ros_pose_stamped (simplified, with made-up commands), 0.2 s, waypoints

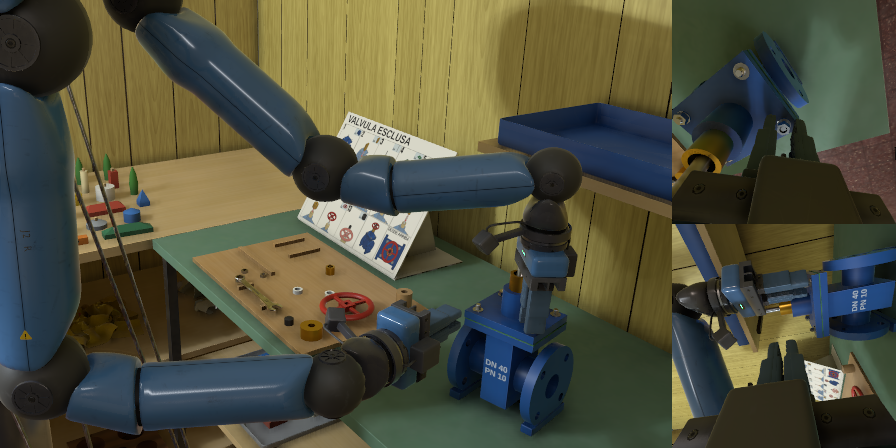R 521 -16 1001, 68 73 0, 0 0 -100, 7. L 656 59 963, 0 4 -100, 3 -100 -4, 19. Base. Camera 373 -938 1497, 0 93 -37, 100 1 2
right_pose: {position: {x: 0.5209, y: -0.0161, z: 1.0014}, orientation: {x: -0.658, y: 0.257, z: -0.260, w: 0.658}}
right_gripper: {position: 0.0070}
left_pose: {position: {x: 0.6557, y: 0.0591, z: 0.9630}, orientation: {x: -1.000, y: -0.015, z: 0.000, w: 0.019}}
left_gripper: {position: 0.0193}
base: {forward: 0.0000, left: 0.0000, turn_left: 0.000}

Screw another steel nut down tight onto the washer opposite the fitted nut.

right_pose: {position: {x: 0.5208, y: -0.0159, z: 1.0015}, orientation: {x: -0.658, y: 0.257, z: -0.260, w: 0.658}}
right_gripper: {position: 0.0085}
left_pose: {position: {x: 0.6554, y: 0.0593, z: 0.9633}, orientation: {x: -0.963, y: -0.270, z: -0.004, w: 0.018}}
